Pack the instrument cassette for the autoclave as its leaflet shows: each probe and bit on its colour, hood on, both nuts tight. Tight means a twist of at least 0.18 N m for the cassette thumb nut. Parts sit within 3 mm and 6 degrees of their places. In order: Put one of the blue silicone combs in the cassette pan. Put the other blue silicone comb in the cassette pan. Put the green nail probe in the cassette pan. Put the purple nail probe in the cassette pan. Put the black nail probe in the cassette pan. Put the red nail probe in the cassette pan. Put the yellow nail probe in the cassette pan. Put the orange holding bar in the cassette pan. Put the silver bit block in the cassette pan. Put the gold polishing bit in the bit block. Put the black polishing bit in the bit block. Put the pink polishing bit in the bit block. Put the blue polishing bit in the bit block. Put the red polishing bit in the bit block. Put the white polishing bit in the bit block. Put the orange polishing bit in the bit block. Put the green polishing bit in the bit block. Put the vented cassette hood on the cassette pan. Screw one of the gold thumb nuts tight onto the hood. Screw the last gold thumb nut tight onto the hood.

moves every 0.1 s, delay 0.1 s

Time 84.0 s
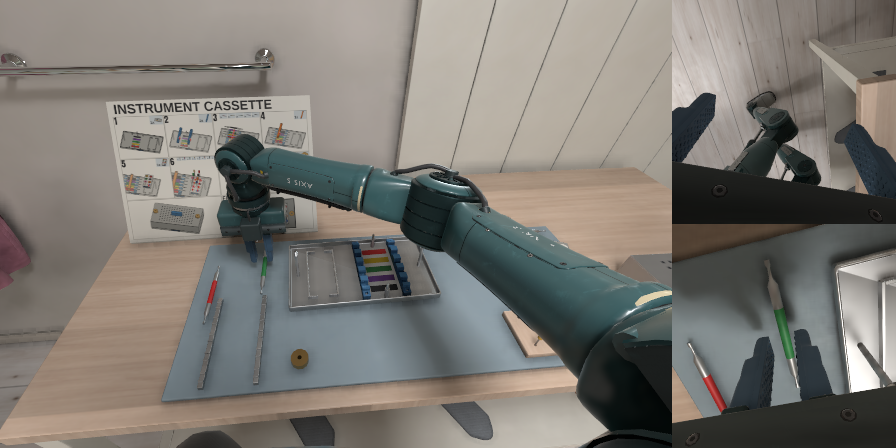C539 R460619358500600500600500510019e529564329 L375588255500600500530500595110e372548181

R500516499500501500481
R500508499
hold
hold
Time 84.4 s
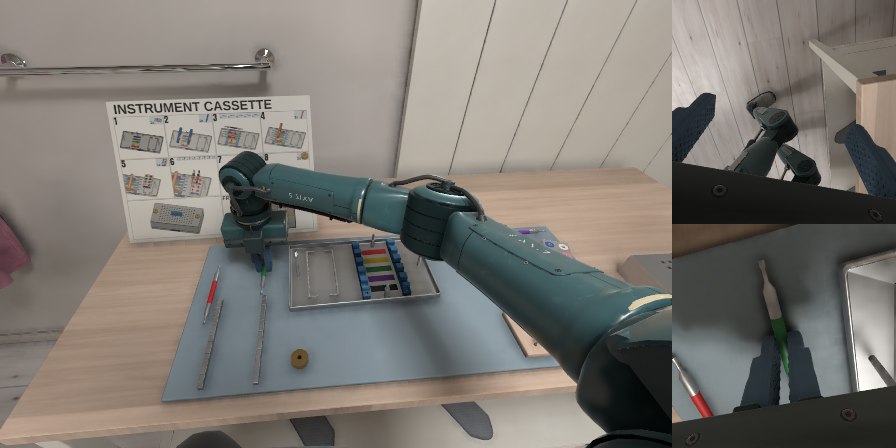C539 R460623358500600500600500509008e529566328 L375588255500600500530500595110e372548181

R500500500500499500500
R500492500500497500500
R501482500500495500500
R503469500500488500500
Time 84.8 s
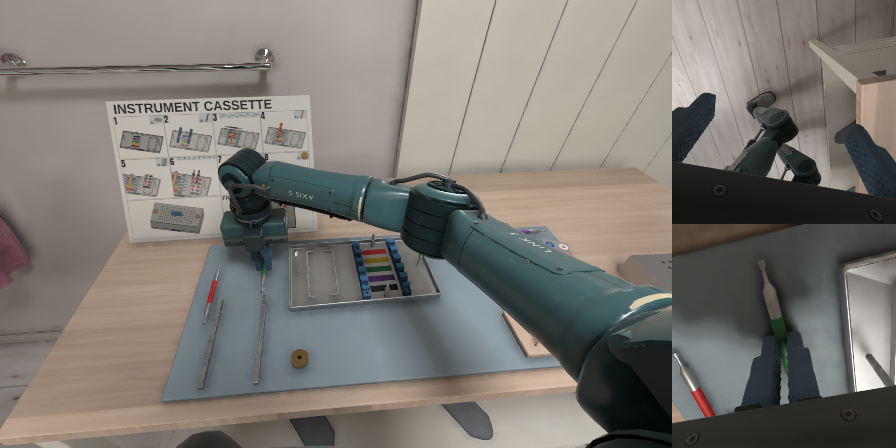C539 R460619358500600500599500513008e530564329 L375588255500600500530500595110e372548181

R509460500500481500500
R522457500500473500500
R535461499500466500500
R545477499500463500500
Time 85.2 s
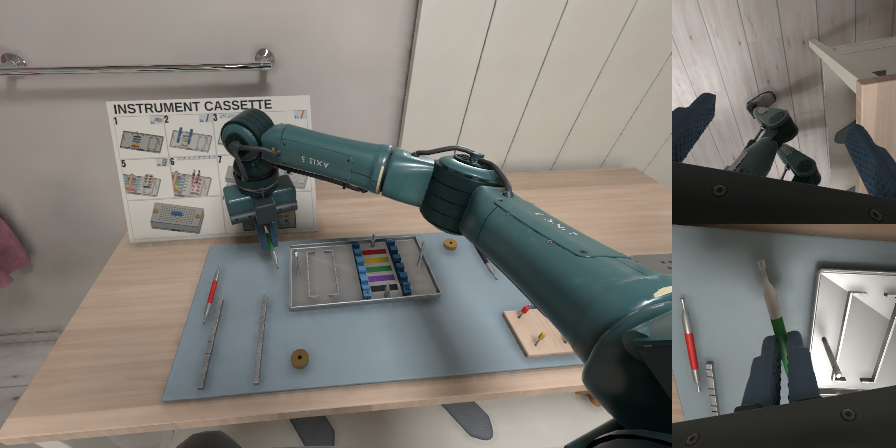C539 R469602358499600501586500550008e540556333 L375588255500600500530500595110e372548181

R551493499500462499500
R552505499499462499500
R552510499499463499500
R555513499499463500500
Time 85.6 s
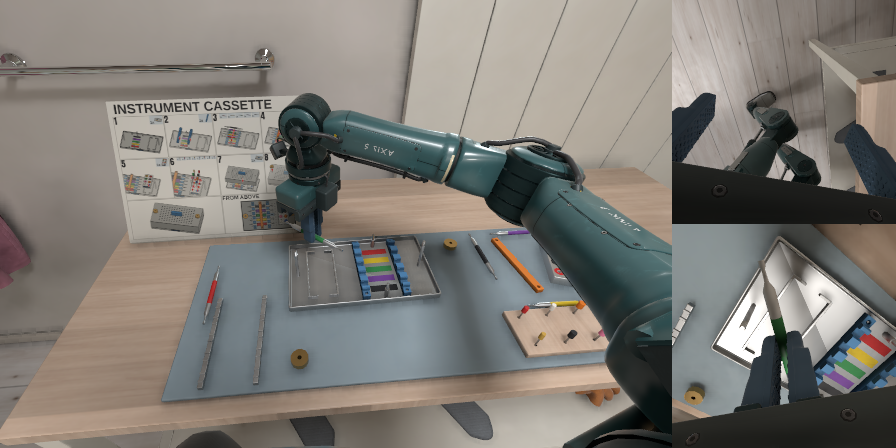C539 R491602358500600500545500589008e562556332 L375588255500600500530500595110e372548181

R555514499500463500500
R551516500500468500500
R543518500500474500500
R530519499500482499500
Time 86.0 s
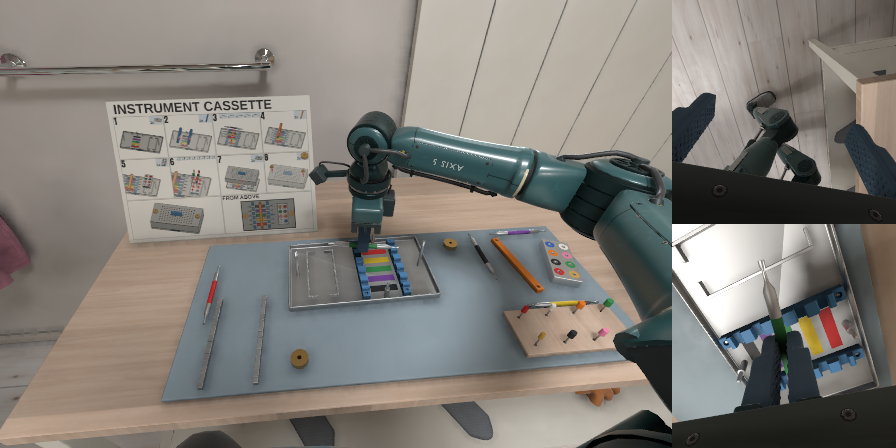C539 R513609358499600500499500600008e582557325 L375588255500600500530500595110e372548181

R517518499500489499500
R506510500
R502503501500499500500
hold
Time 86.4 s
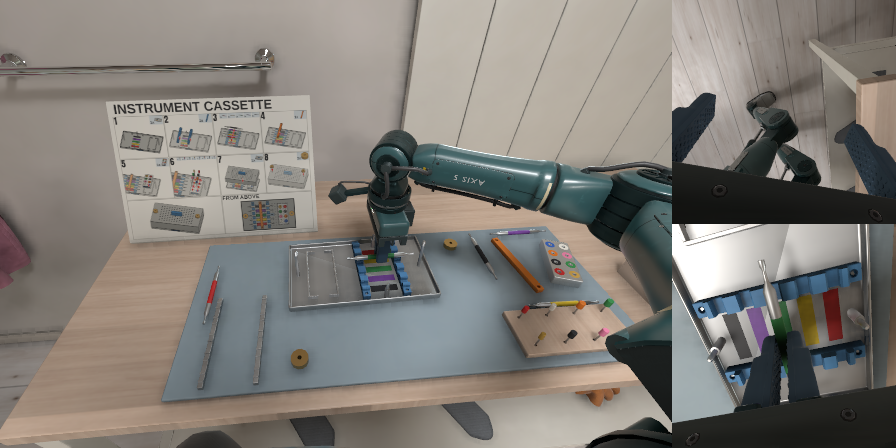C539 R518614357500600500488500599008e585558323 L375588255500600500530500595110e372548181

R500500500
hold
R500504500
R500508500
R500509500
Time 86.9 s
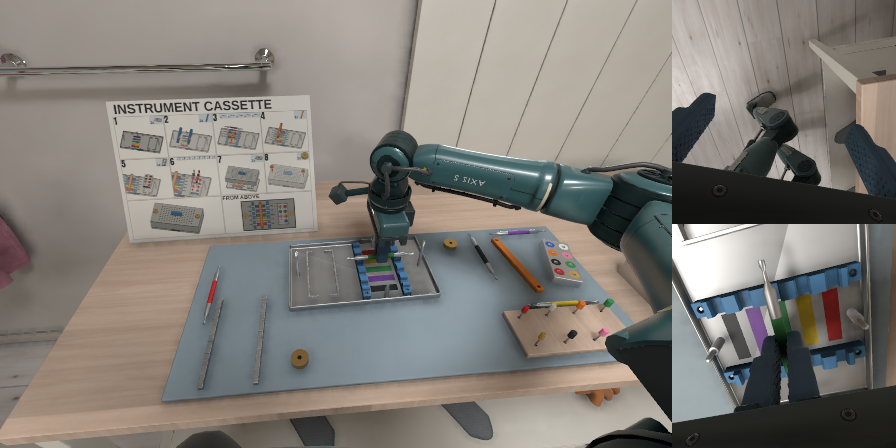C539 R518615357500600500489500599008e585559323 L375588255500600500530500595110e372548181

R500508500
R500508500
R500508500
R500506500
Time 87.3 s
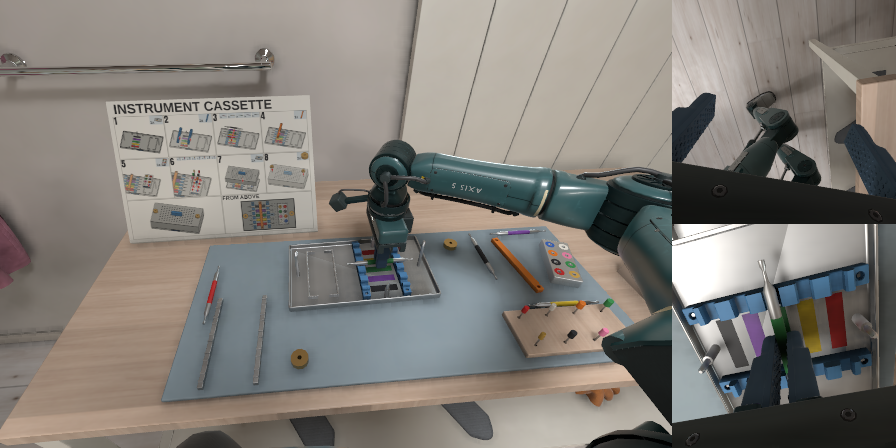C539 R518619357500600500489500599008e585560323 L375588255500600500530500595110e372548181

R500502500500499500500
hold
hold
R500502500500500500510
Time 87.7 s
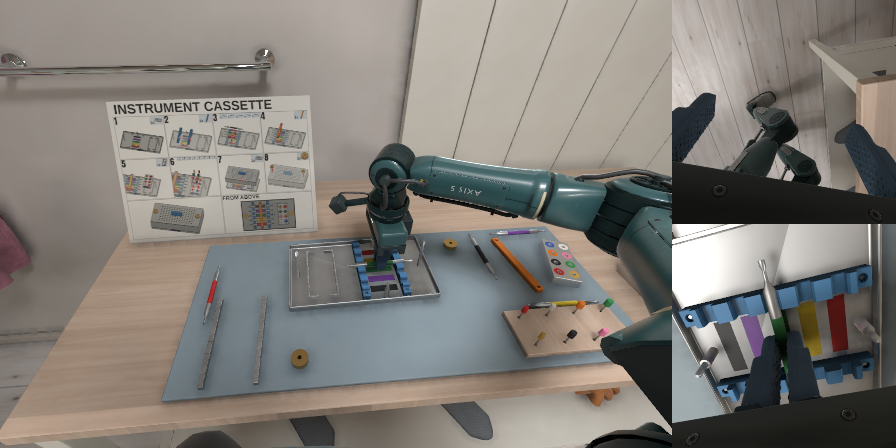C539 R518619358500600500488500599008e585560323 L375588255500600500530500595110e372548181

R500502500500500500506
hold
R500500500
R500499500500500500507
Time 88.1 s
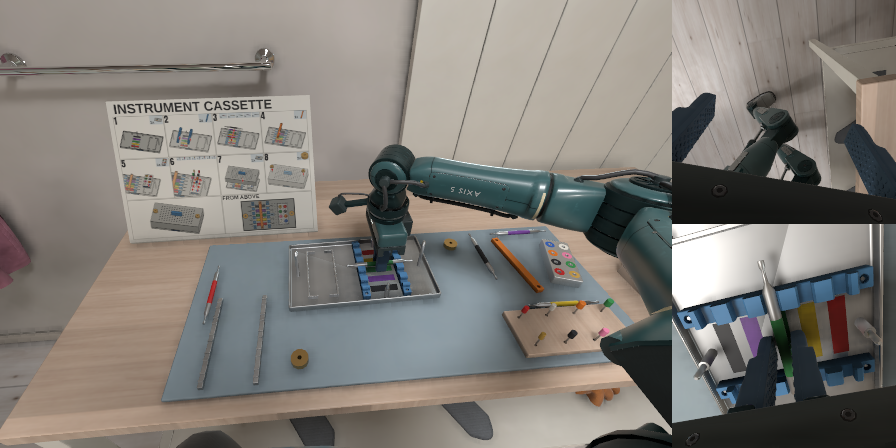C539 R518620357500600500488500599014e585560323 L375588255500600500530500595110e372548181

R500492500
R501483500
R506472502
R514465505
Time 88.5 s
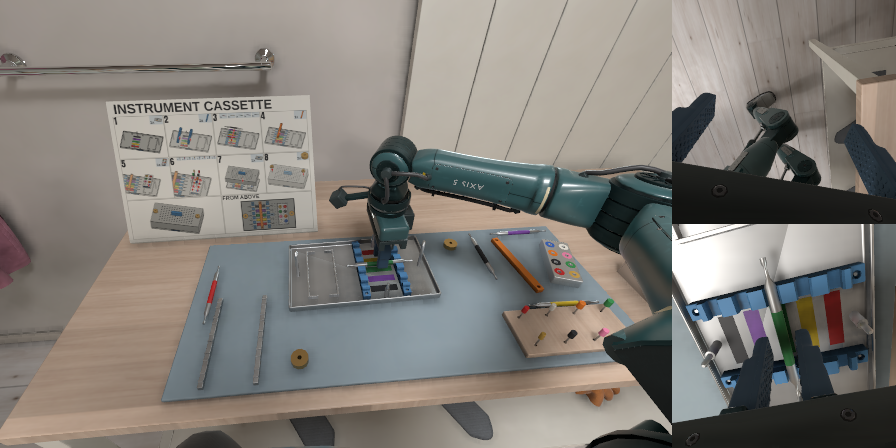C539 R519613358500600500488500599021e586558323 L375588255500600500530500595110e372548181

R532467510500499500500
R549475515
R559488519499499500500
R562497520499498500500
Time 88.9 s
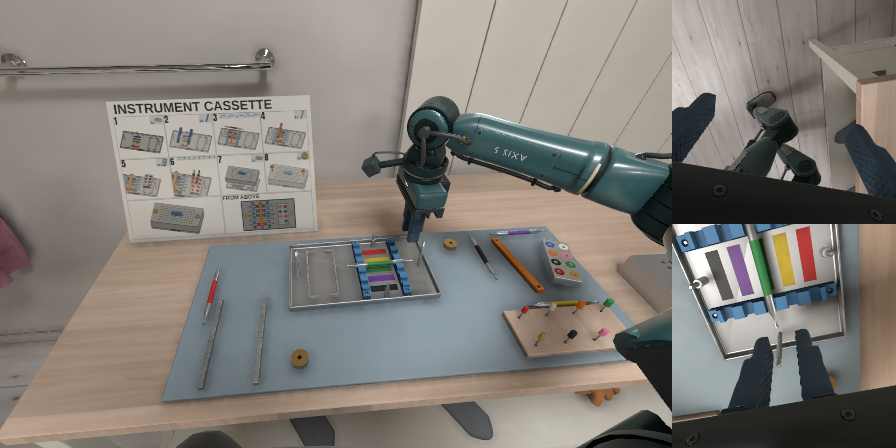C539 R538602364500600500487500599021e596552317 L375588255500600500530500595110e372548181

R562503520500498500500
R563504520
R563504520500499500500
R562504520
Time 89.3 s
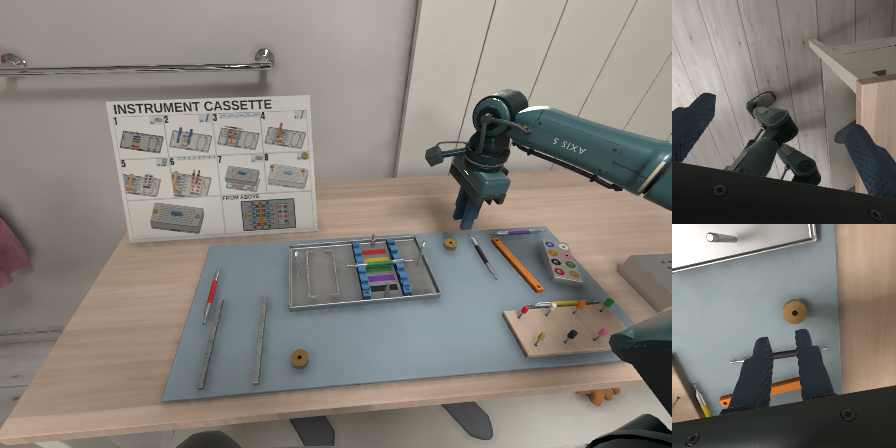C539 R565603373499600499485500599021e605550309 L375588255500600500530500595110e372548181

R562505520501498499500
R562507520
R556512518
R547518515500499500500e495501505
